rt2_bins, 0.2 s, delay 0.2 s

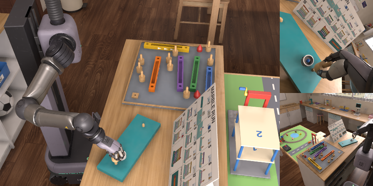R 305 -574 906, 0 0 -100, 93 -37 0, 24, tips 15 21 105, 18 60 106, 3 56 106, -9 34 56. Base. Camera 422 -1283 1961, -1 70 -71, 100 -3 -3

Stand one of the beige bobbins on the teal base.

0 128 128 125 128 128 128 225 128 128 128 128 128 128 128 128 128 128 128 128 128 128 128
